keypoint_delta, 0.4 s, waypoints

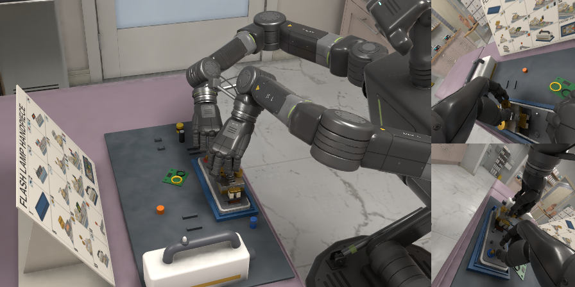R 25 897 1144, 3 96 -26, 12 -27 -96, 1, tips 16 37 124, 16 61 125, 6 44 74, -10 40 66, -21 39 60. L 43 848 1027, 0 100 1, 55 -1 83, 18, tips 15 -31 124, 24 -63 126, 6 -64 125, -10 -41 66, -22 -39 60. Camera 950, 2 60 80, 100 -3 0

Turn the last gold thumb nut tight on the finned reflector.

R499508501499506526504493479t497475502i500500500m500500500r500500500l500500500 L499501500500499473504499524t500495498i499507498m500503499r500500500l501500500
